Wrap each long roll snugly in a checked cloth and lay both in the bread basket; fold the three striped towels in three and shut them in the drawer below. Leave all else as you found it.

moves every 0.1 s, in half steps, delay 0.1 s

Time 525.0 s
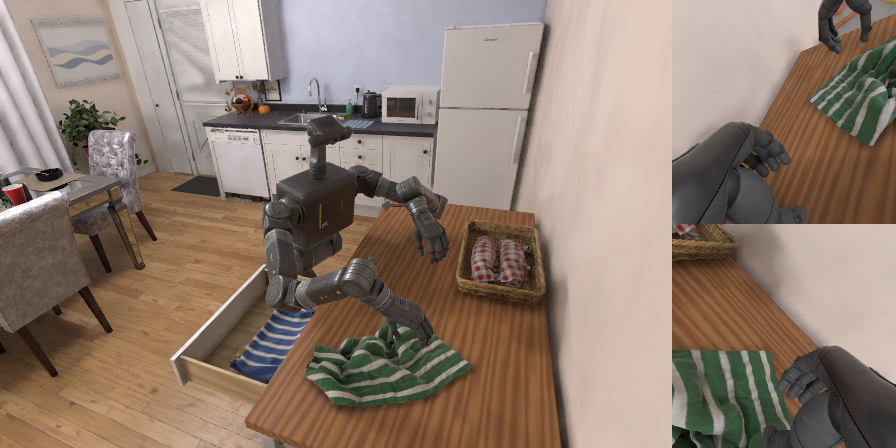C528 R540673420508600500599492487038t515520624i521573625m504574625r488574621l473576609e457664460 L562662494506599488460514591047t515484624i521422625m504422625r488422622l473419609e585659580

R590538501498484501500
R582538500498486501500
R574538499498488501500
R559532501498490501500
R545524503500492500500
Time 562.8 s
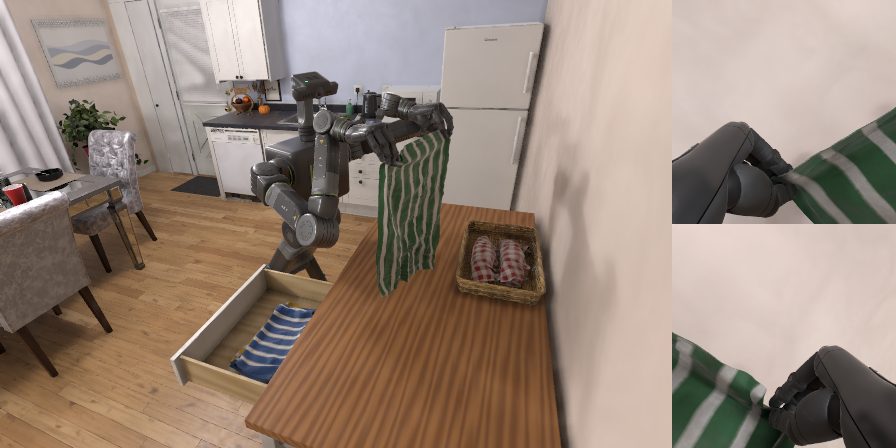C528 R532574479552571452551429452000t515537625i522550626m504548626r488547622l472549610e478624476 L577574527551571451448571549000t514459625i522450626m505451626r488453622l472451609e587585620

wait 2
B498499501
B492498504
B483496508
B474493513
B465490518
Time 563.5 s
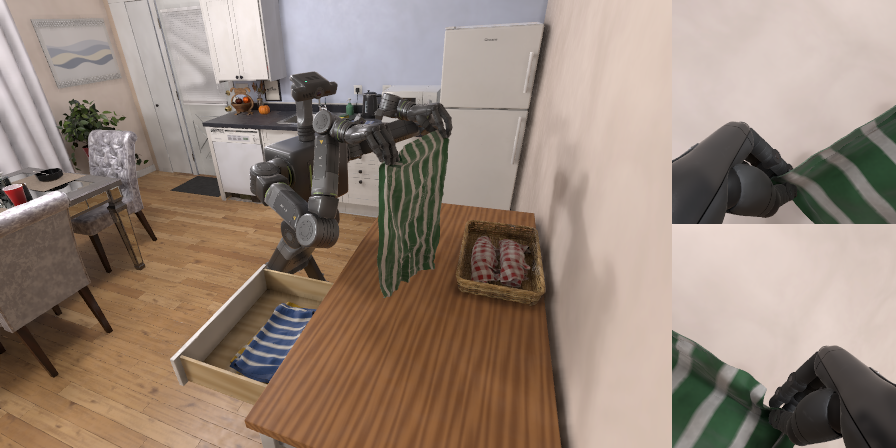C528 R530575482552571453552429452000t515537625i522550626m504548626r488547622l472549610e475623480 L575575531552571452447570548000t514459625i522450626m505451626r488453622l472451609e581585626

B458488521
B451486524
B446485527
B442483530
B438482532
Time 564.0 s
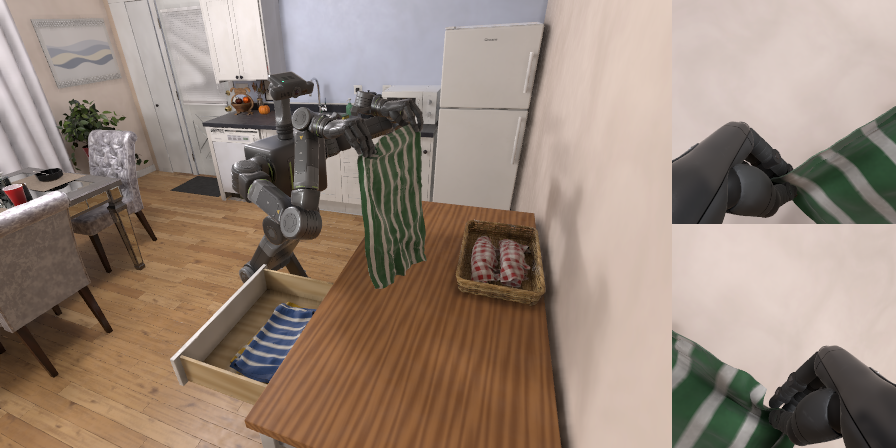C528 R514574500557571457556429457000t515537625i522550626m504548626r488547622l472549610e460624493 L554574553556571457444571543000t514459625i522450626m505451626r488453622l472451609e551585649

B435481533
B433480534
B434480534
B434481533
B437482532
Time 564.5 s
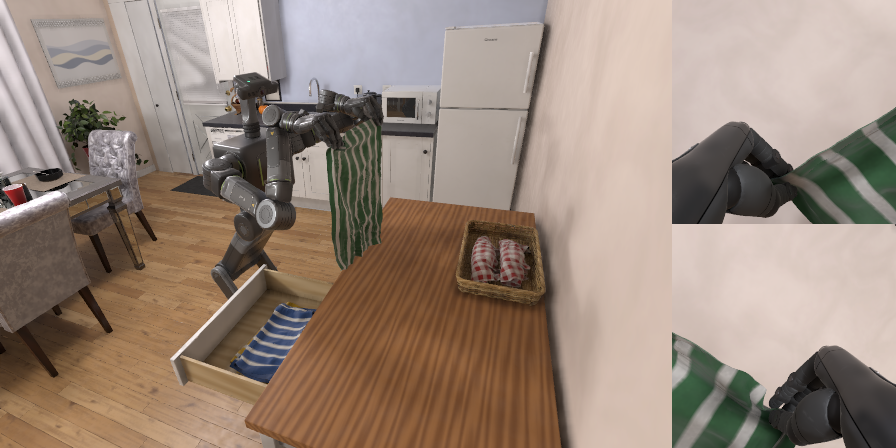C528 R491574523562570465561429465000t515537625i522550626m504548626r488547622l472549610e438624509 L524574580561571464439571535000t514459625i522450626m505451626r488453622l472451609e509585675

B440482530
B445484528
B451486525
B458488522
B465490518
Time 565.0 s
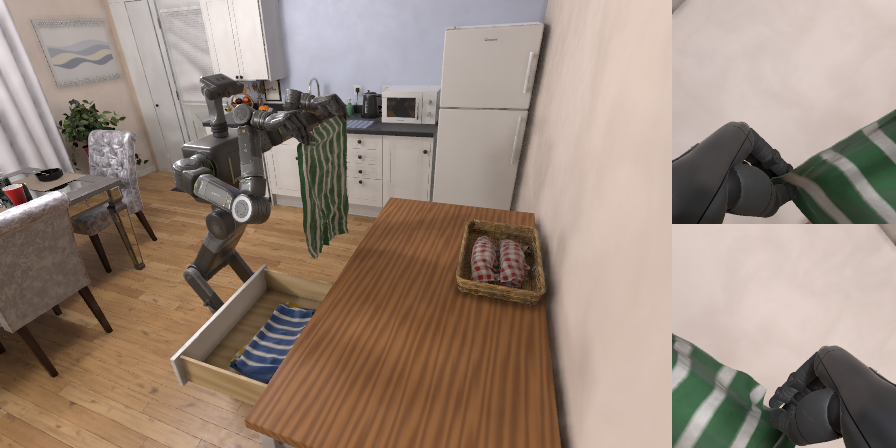C528 R468574539565570472564429471000t515537625i522550626m504548626r488547622l472549610e419624519 L495574600565571471436571529000t514459624i522450626m505451626r488453622l472451609e472585691

B472493514
B481495510
B490497505
B497497501
B499492500
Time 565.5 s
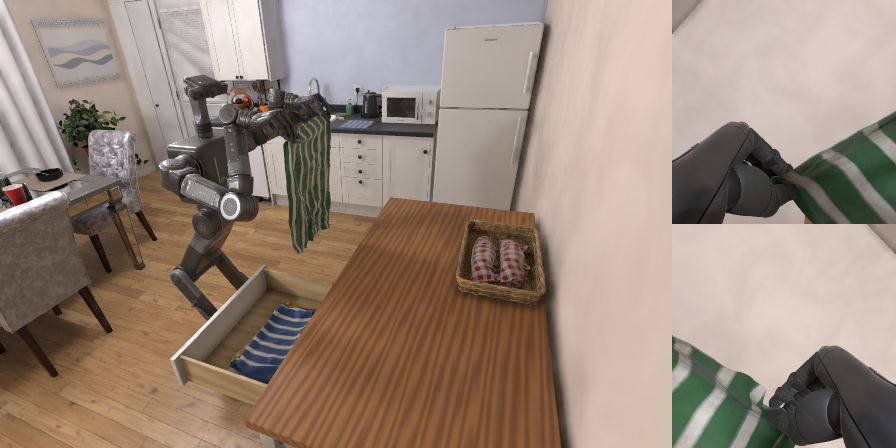C528 R460574545566570474565429474000t515537625i522550626m504548626r488547622l472549610e412624522 L484574606566570474434571526000t514459624i522450626m505451626r488453622l472451609e461585696

B498483500
B496474500
B495466500
B493458500
B492450500
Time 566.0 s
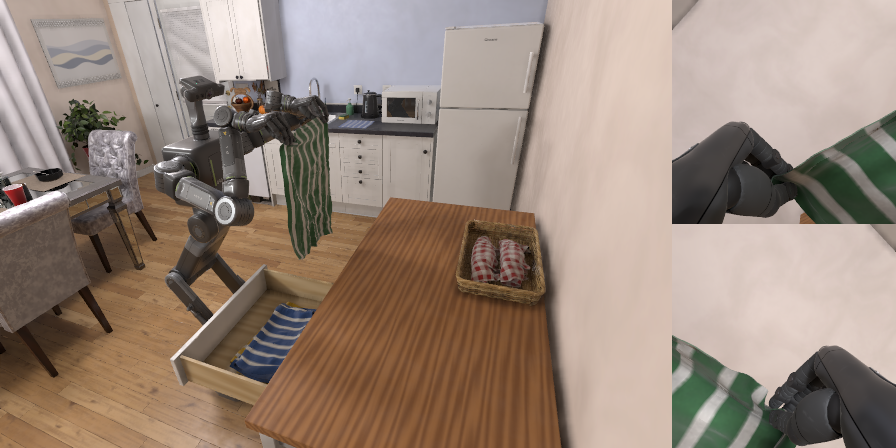C528 R455574533566570474565429474000t515537625i522550626m504548626r488547622l472549610e404624508 L479574595566571474434571526000t514459624i522450626m505451626r488453622l472451609e453585682

B492445501
B492442501
B491439500
B490437500
B490435501
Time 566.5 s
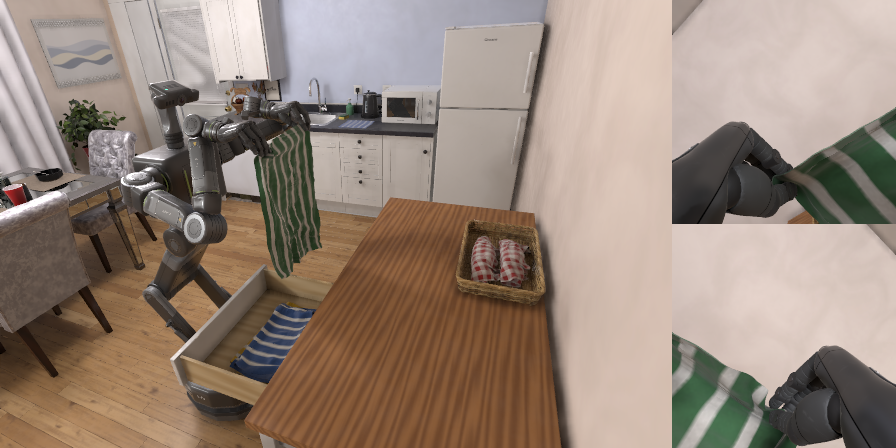C528 R439575506566571474566429474000t515537625i522550626m504548626r488547622l472549610e389624481 L464575568566571474434571526000t514459624i522450626m505451626r488453622l472451609e437585655

B490435501
B491436500
B491439500
B492444500
B492449500
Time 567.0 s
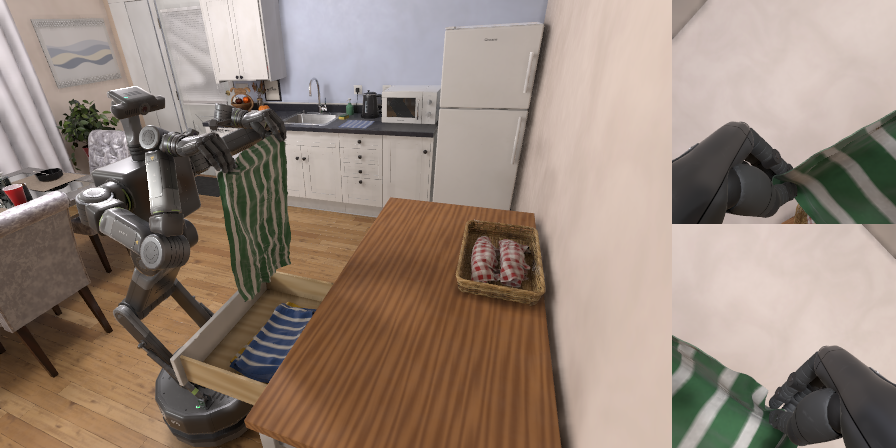C528 R422574476566571475566429474000t515537625i522550626m504548626r488547622l472549610e372624451 L446574537566571474434571526000t514459624i522450626m505451626r488453622l472451609e420585625

B493455500
B494463501
B496471501
B497479500
B498488500
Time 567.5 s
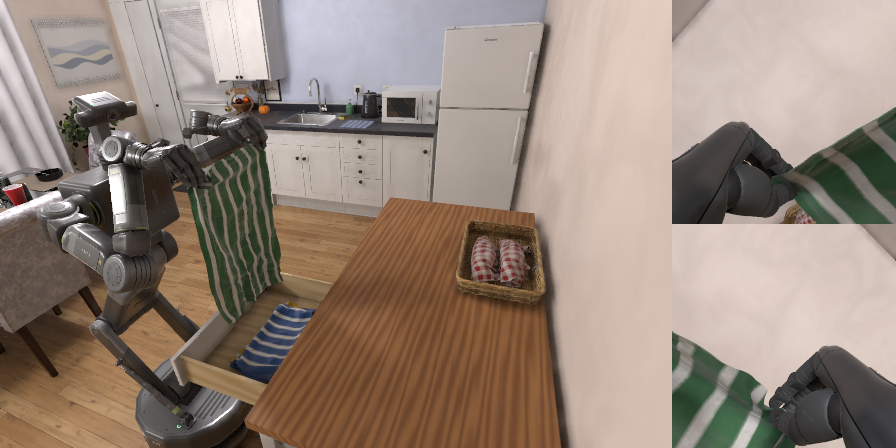C528 R411574458566570475566429474000t515537625i522550626m504548626r488547622l472549610e363624435 L435574519566571474434571526000t514459624i522450626m505451626r488453622l472451609e410585609

hold
hold
hold
hold
hold
